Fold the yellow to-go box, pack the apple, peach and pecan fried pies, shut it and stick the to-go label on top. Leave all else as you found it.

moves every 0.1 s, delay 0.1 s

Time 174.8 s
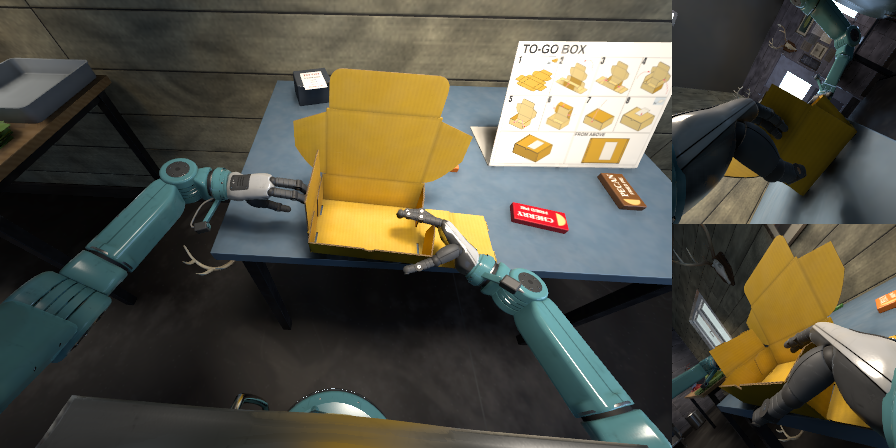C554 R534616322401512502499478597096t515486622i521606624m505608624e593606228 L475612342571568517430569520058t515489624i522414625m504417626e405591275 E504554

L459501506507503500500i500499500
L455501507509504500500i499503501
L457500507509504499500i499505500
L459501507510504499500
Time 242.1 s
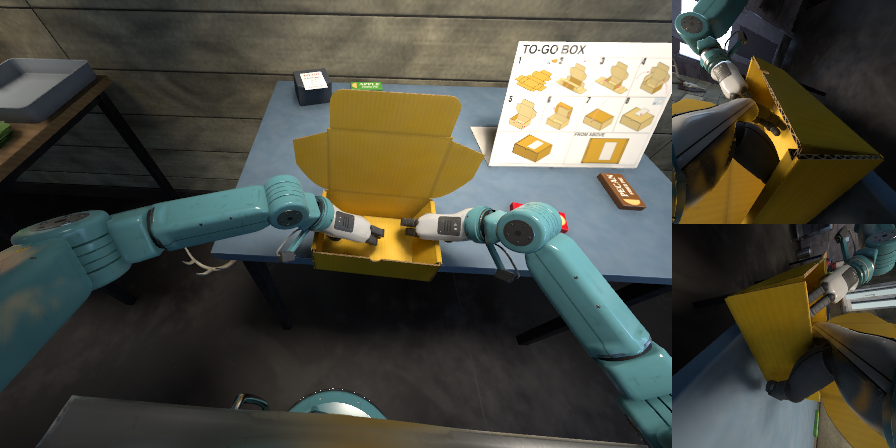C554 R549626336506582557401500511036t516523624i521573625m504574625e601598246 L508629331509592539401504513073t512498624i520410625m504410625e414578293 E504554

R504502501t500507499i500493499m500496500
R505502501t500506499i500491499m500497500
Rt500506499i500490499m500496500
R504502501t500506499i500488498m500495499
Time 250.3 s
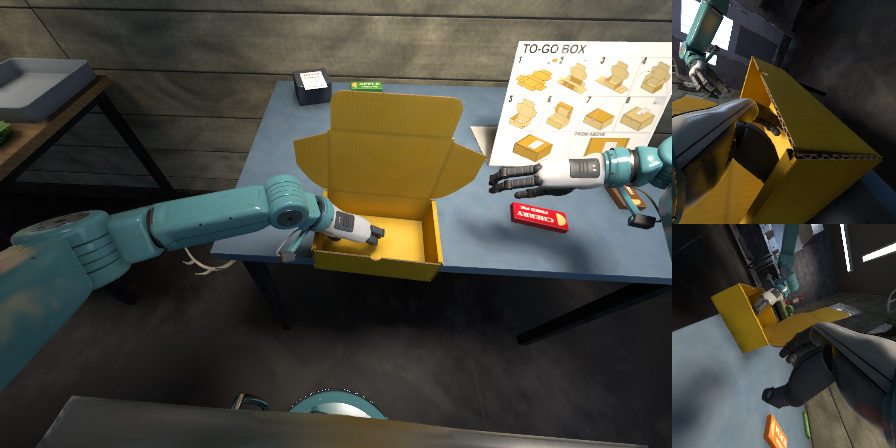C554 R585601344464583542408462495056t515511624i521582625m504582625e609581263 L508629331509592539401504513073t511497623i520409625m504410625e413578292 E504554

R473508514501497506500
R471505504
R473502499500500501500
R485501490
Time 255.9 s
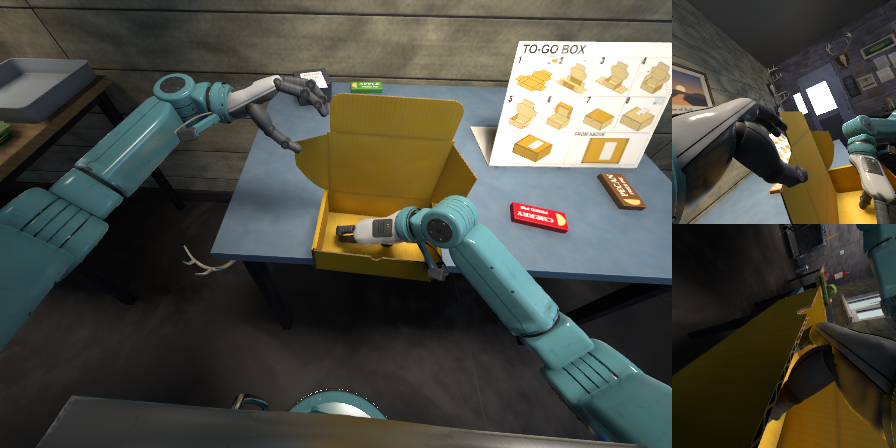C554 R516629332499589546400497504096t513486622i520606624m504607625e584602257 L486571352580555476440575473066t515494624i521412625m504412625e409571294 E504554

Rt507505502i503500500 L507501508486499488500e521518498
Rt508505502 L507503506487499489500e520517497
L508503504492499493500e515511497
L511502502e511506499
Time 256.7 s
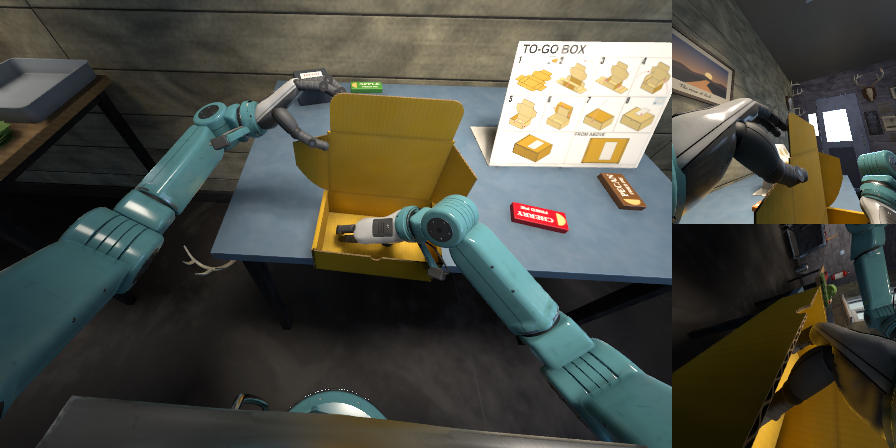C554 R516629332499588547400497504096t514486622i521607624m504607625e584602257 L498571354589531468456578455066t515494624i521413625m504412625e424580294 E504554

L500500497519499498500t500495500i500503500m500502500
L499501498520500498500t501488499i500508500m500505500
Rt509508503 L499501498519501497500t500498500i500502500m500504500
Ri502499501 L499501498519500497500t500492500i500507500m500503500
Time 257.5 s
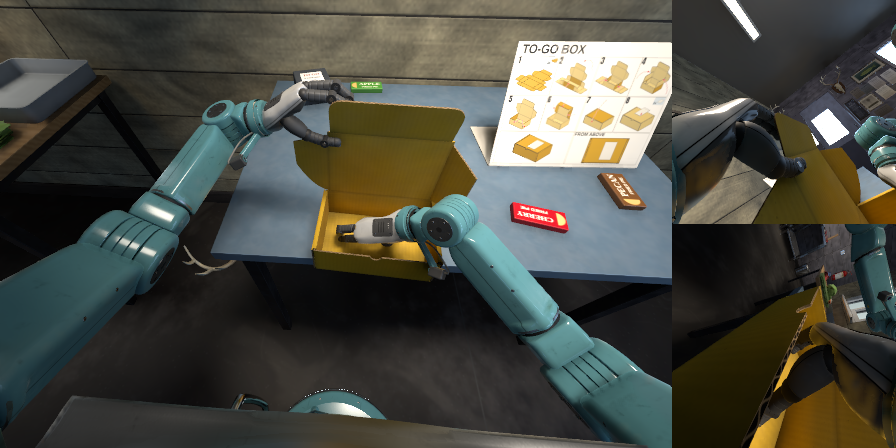C554 R516629332499588547400497504096t515486622i521607624m504607625e584602258 L500571352592538488462593501046t521481624i520418625m504421624e428581295 E504554

Ri502497501 L499502495520501498500t494502501i501503500m500498501
Rt509509503 L499502494521501498500t494503500
L499503494521501498500t494504500i502502500m500499500
L499503495521501497500i502501500m500499500
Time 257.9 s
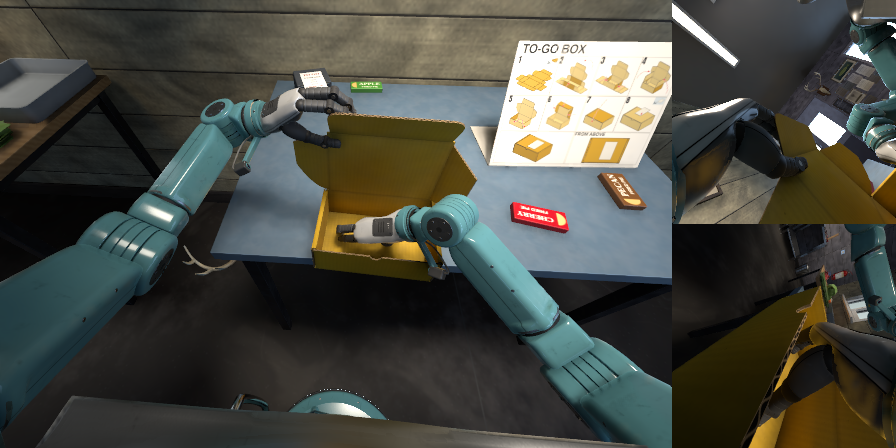C554 R516629332499588547400497504096t515487623i521607623m504607625e584602258 L500571349593536499465590527048t522482624i519418626m504420625e427582294 E504554

L499504495521502497500t493504500
Rt510509503i502496502 L499506495521502498500m500499500
L499507495520502498500t493505500i502499500
Ri502495502 L499509496520501498500
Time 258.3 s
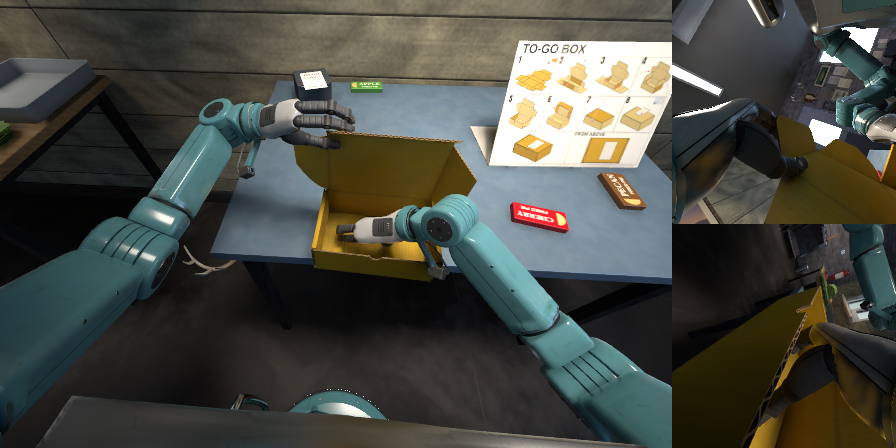C554 R516629332499588547400497504096t515487623i521607623m504607625e584602258 L499572347594532509468579552048t522482624i519420625m504419625e427583293 E504554

L499511496521501498500
L500514496521501498500e498500499
Rt510510502 L500518497520501498500
L500523498517501498500t496504500i502504500m500502500
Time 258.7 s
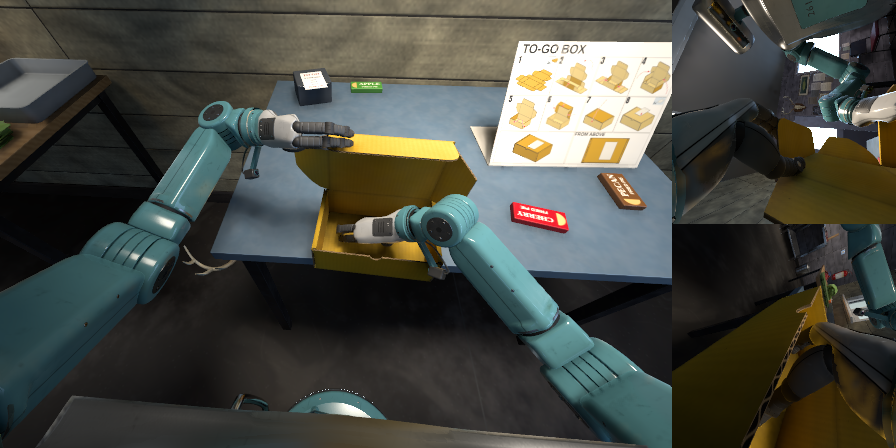C554 R516629332499588547400497504096t515487623i521607624m504607625e584602258 L499575345595525517471562573047t519481624i519419625m504419625e427585292 E504554

Rt510510502 L500525500505501500500
Ri501495502 L500524503493501502500
L500523504485500503500
Rt510511503 L500518504482500503500i501502500
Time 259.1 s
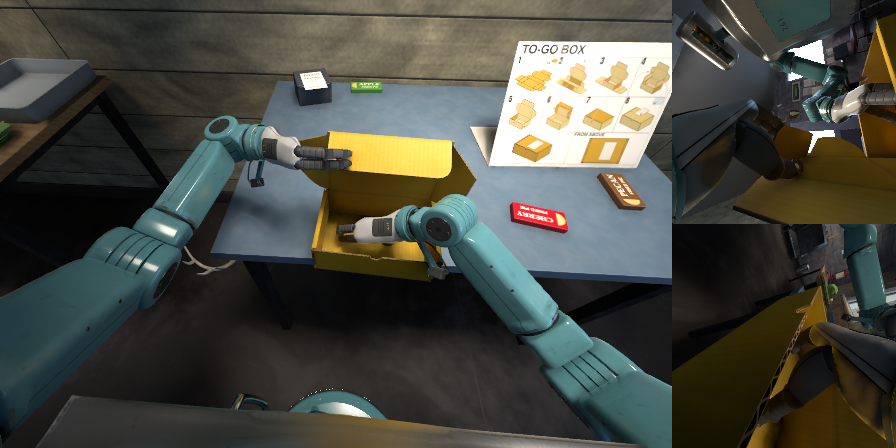C554 R516629332500588547400498504096t515486622i521607624m504607625e584602258 L499583344596522518472555579046t516482624i520420625m504420625e428586291 E504554

L499502500484501503500t500505501i501500500m500498500
L495484497488501503500t500508501i500496500m500494500
L485474496489500502500t500510500i500493500m500492500
Rt511512504 L474474498488500502500
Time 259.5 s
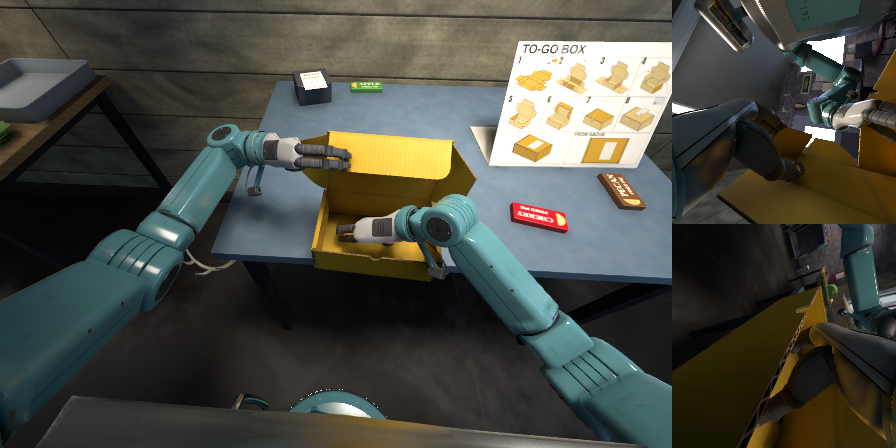C554 R516629332500588547400497504096t515486622i521606624m504607625e584602258 L498584344595528513470570565054t515487625i521417626m504418625e427587290 E504554

L466479501486500502500i500497500e474496497
L461486502485500502500t500496500m500503500e472494496
Ri502495502 L458501502490497506500t500494500i500502500m500502500
L456514502496495511500t501482499i500510500m500505500
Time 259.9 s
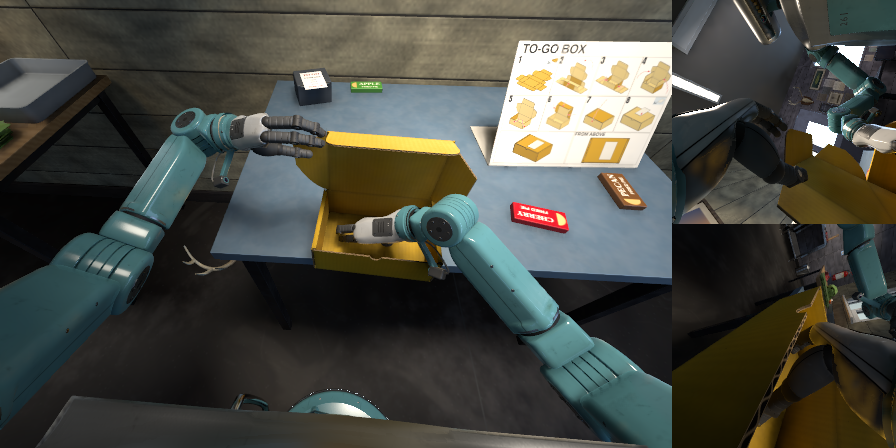C554 R516629332499588547400497504096t515487623i521606624m504607625e584602258 L485574343594533507468580551065t515493624i521412626m504413625e417586288 E504554

L455522503500494513500t500498500i500501500m500502500
Rt511512503 L457525506500494513500i500503500m500502500
L469527518500494513500m500501500
L483528530500494514500
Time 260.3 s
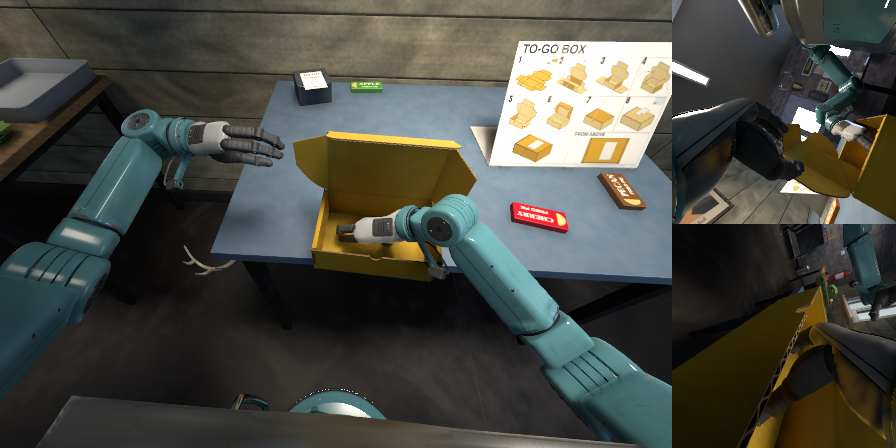C554 R516629332499588547400497504096t515487623i521606624m504607625e584602258 L466583344586549514450574545054t515485624i521416626m504417625e405584283 E504554

L495528538500493514500
L501527539500493514500t500501500
L509526535501493514500
L518524528501493515500
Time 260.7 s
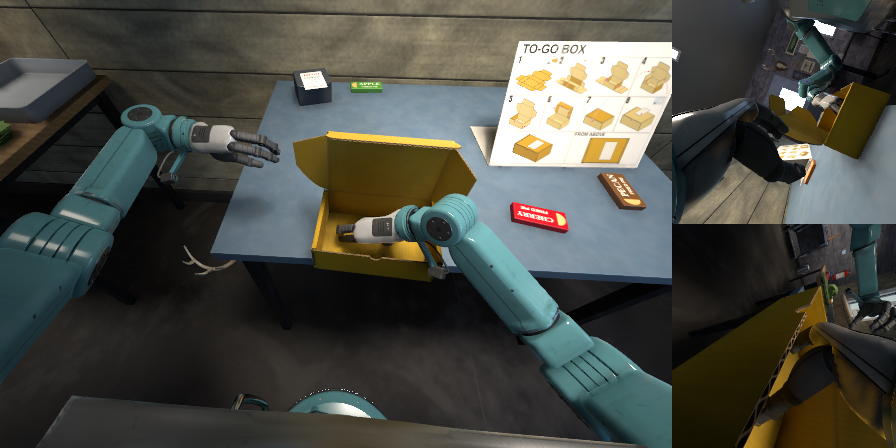C554 R516629332500588547400498504096t515487623i521606624m504607625e584602258 L461595358573565521433563539055t515488624i521418626m504417625e410576292 E504554

L525518515500493515500
Rt510513503 L527510503500493513500e495508493
L517505498501496508500e492507493
Ri501494502
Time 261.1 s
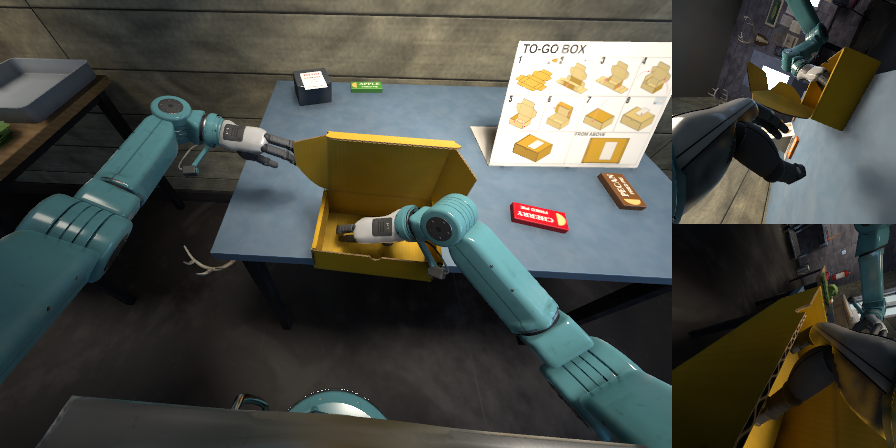C554 R516629332500588547400498504096t515487623i521606624m504607625e584602258 L469603365556578528418548532056t515489624i521418626m504417625e414575294 E504554

L501501501
hold
Rt510514504
hold
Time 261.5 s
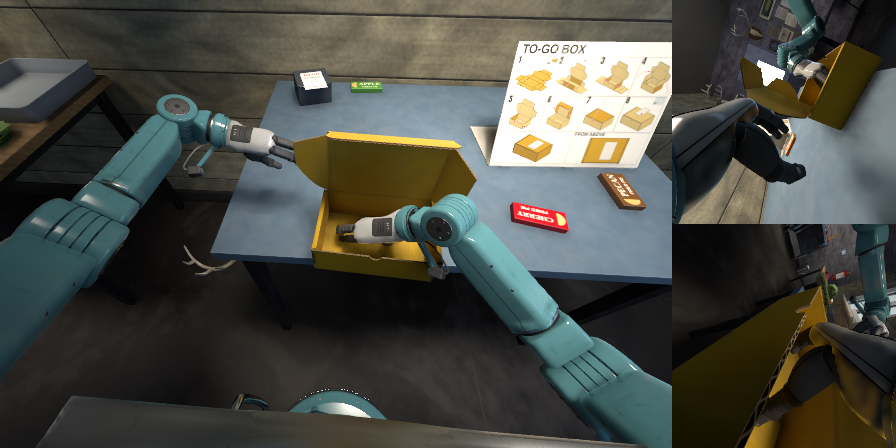C554 R516629332500588547400497504096t515486622i521605624m504607625e584602258 L471603365554579529417545532056t515489624i521418626m504417625e413575294 E504554

hold
hold
L511501496
Ri501496501 L519501491
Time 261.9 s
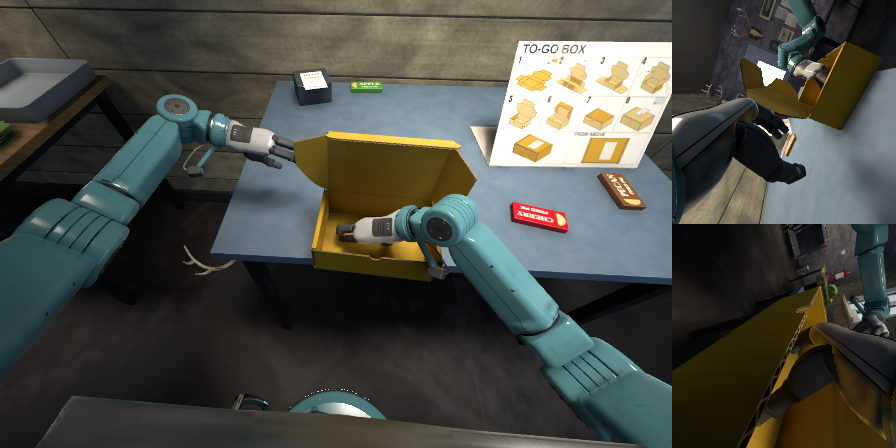C554 R516629332499588547400497504096t515487623i521605624m504607625e584602258 L471603365554579529417545532056t515489624i521418626m504417625e413575294 E504554

L512501486
L498500482
L494501477
L498501474
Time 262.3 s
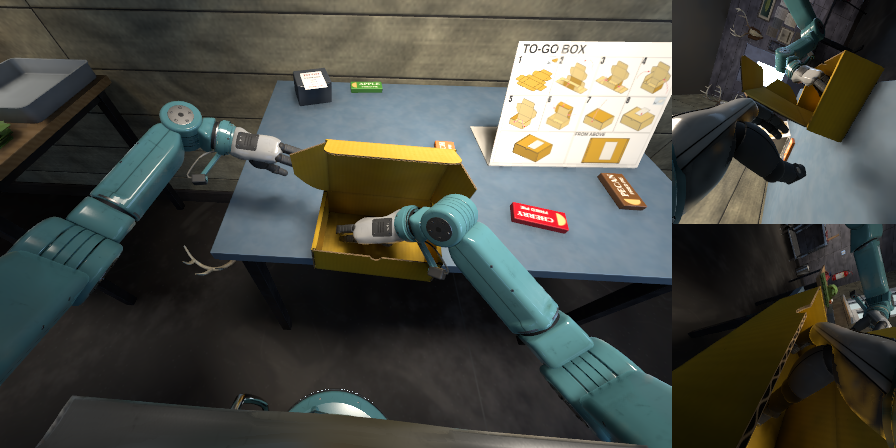C554 R516629332499588547400497504096t515487623i521605624m504607625e584602258 L474603358554579529416545531056t515489624i521418626m504417625e410579290 E504554

Ri502498500 L505501472
L512500473e486507484
Ri502498500 L519501478i501499499
Ri502499500 L524501482
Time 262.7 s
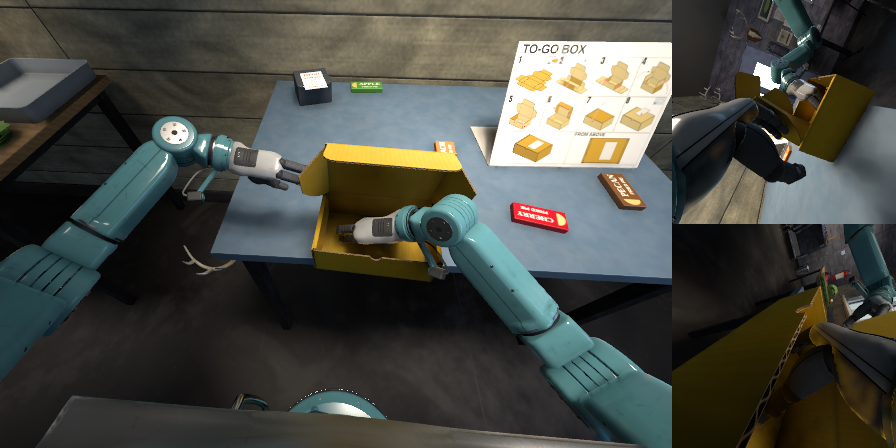C554 R516629332499588547400497504096t515487623i521604625m504607625e584602258 L477603347554579529416545531055t515489624i520420626m504417625e403584281 E504554

Rt510513503i502500499 L526501489
Ri502501499 L522501495i500499500
Ri502502499 L500499503m501496501
Ri502502498 L476497509i500500501m500495501
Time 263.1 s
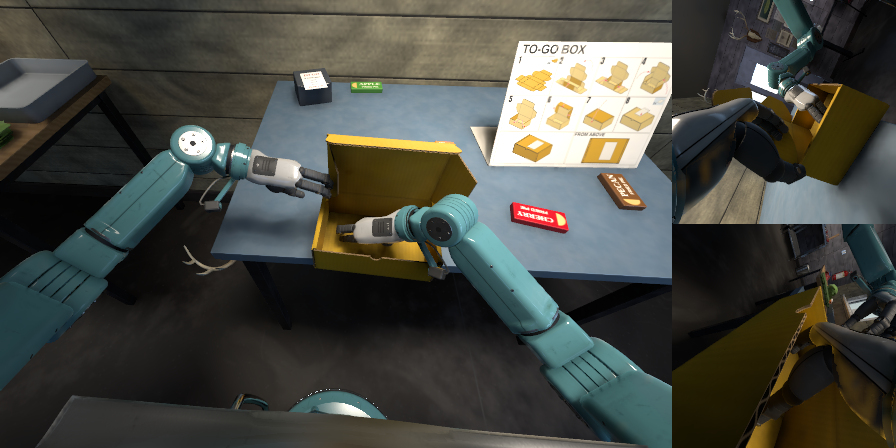C554 R516629332500588547400498504096t515487623i521605624m504607625e584602258 L486603342554579529417546532055t515489624i521417625m504420625e404586280 E504554

Ri502503498 L460496513m500496500
R501510499i502503498 L458495511
R501503500501500502500i502504498 L468492495m500500499
R500496503504500502500i502504498 L479490476m500502500e472495479
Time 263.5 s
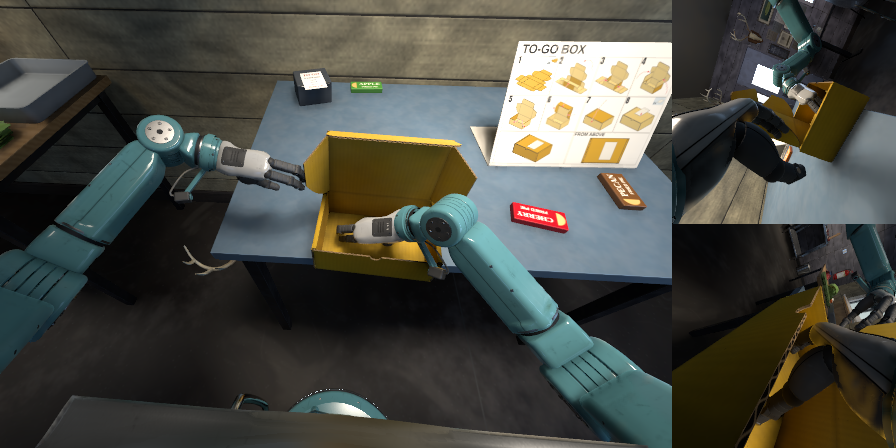C554 R516629332500588547400498504096t515488623i521607624m504607625e584602258 L470601346554579529417546532057t515489624i521418626m504416625e400583279 E504554

R501494512505500502500i501504498 L484487462e467493471
R502496521505500502500t506508502i499502499 L483485457
R504499526t502503501i499500500 L483485456
R504500526t499498500i499500500 L485485460499499500500
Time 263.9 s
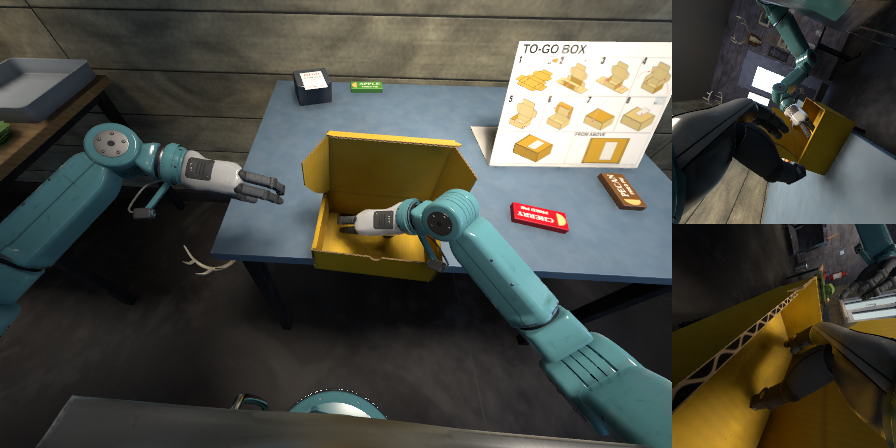C554 R517627338499585553400497504094t524498626i522606624m504607625e584602259 L463595329554579529417545532056t515489624i521418626m504418625e387580268 E504554

R504500527501499500500t497497499 L490482479497493499500
R503500527501497500500t495497499 L495479500494487498500
R502500527500496500500t493493498 L498477511493483497500
R502500527500497501500t494492498 L499476513493482498500
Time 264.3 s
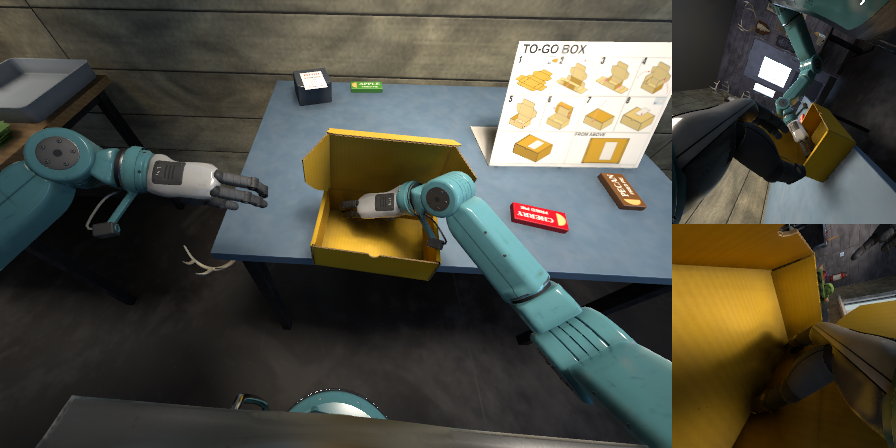C554 R518627349498585553400497501096t521495625i521605625m504607625e581598266 L459587323551580532414548517056t515489624i521418626m504418625e377574257 E504554

R502500526500497501500t494493498 L499476512494482498500
R503500524500497500500 L499476512494482497500e490479500
R501500515 L499477512494482497500
R500500504t499500500 L498476512494483498500
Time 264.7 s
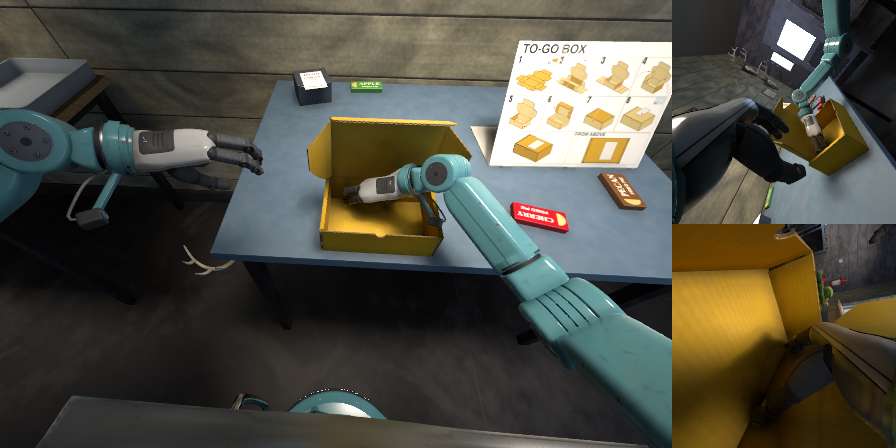C554 R519627360495585552400496497096t515487623i521605625m504607625e577592275 L458576328544582537415551489056t515489624i521418626m504418625e373567257 E504554

R499498490 L498476512494482498500
R499494479 L499476512493482498500
R500483477499500500500t501500500 L500476511493482497500
R500471479497500500500 L499476512494482497500
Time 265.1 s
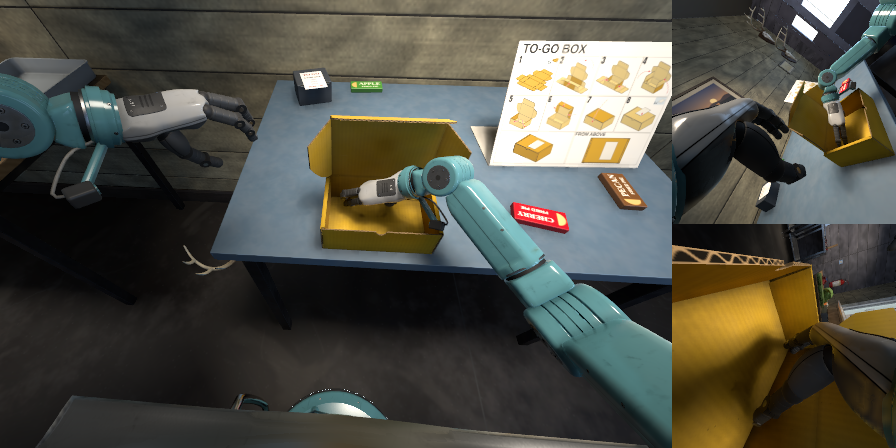C554 R519625355495585553400496497096t515487623i521605625m504607625e579593273 L457566334536584540422551463056t515489624i521418626m504418625e371559260 E504554

R500462479496500500500 L499477512494482498500
R500458478496500500500 L498477512493482498500
R500457478495500499500e506492506 L499479511493482498500
R503459478495501500500 L499481510494482498500
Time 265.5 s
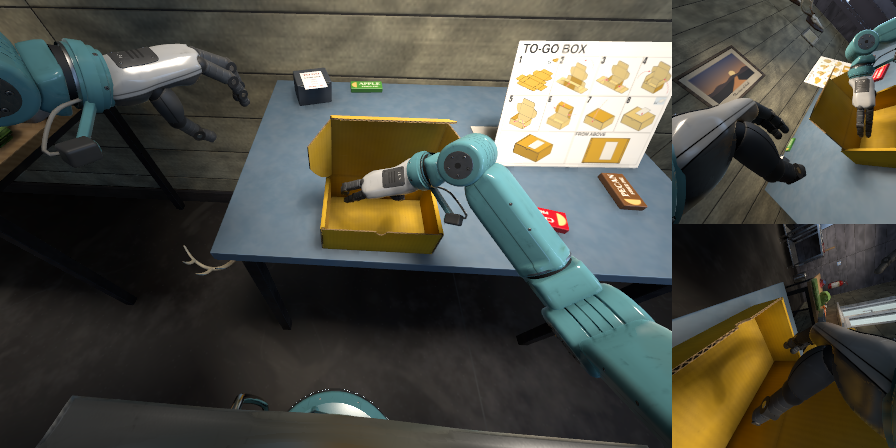C554 R519608345495587548400496497096t516487623i521605625m504607625e584592272 L456556339528587540437548440056t515489624i521418626m504418625e374558266 E504554

R514470478496506504500 L500483509494482498500
R527481479497512508500 L500485507494483498500
R534487480497516509500 L501491504497489499500
R535487480497516509500
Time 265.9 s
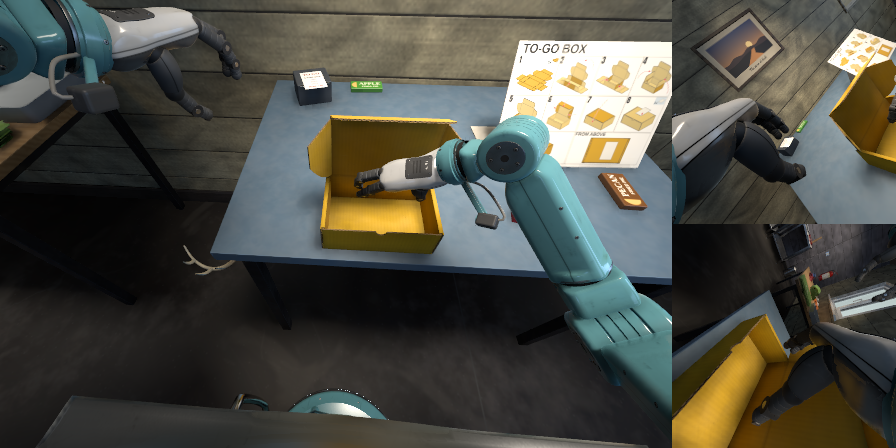C554 R526597336495589544401489509096t516487623i521605625m504607625e590591269 L456549342521590538455544422056t515489624i521418626m504418625e380557276 E504554

R535487479497516509500 L499501500500499500500
R535487479497516510500e521505466
R534485481497516510500e518504469
R533481485498516509500e516500474 L500500500
